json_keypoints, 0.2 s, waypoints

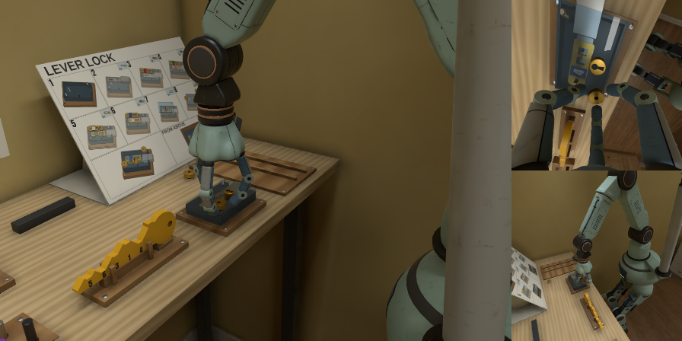R 372 136 56, 0 0 -100, -100 3 0, 36, tips 0 -26 147, 22 13 147, -23 13 147. Base. Camera -184 575 442, 66 -63 -42, -69 -72 0
{"arm": {"points": [372.2, 135.2, 175.9, 400.1, 134.9, 55.9, 344.3, 136.6, 55.9], "thumb": [0.0, -26.1, 146.8], "index": [22.2, 12.6, 146.5], "middle": [-22.5, 13.1, 147.0]}, "base": [0.0, 0.0, 0.000]}

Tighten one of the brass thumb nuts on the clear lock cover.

{"arm": {"points": [372.2, 135.2, 174.4, 399.6, 141.0, 54.4, 344.7, 130.6, 54.4], "index": [22.5, 12.7, 146.6], "middle": [-22.4, 13.1, 147.0]}, "base": [-0.1, 0.0, 0.000]}
